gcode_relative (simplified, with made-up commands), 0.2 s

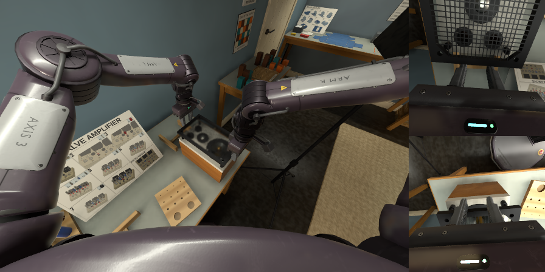R 418 -135 1017, -2 -1 -100, -77 64 0, 36. L 601 85 1019, 0 1 -100, -77 64 1, 36. Base. Head 0 52. Camera 133 -1 1509, 61 0 -79, 0 -100 0

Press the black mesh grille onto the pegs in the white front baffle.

T1 G91 G1 X1.0 Y-0.4 Z-5.9 A0.0 B0.0 C0.0 S35.5
T2 G91 G1 X1.4 Y-0.3 Z-6.8 A-0.2 B0.2 C0.3 S36.1
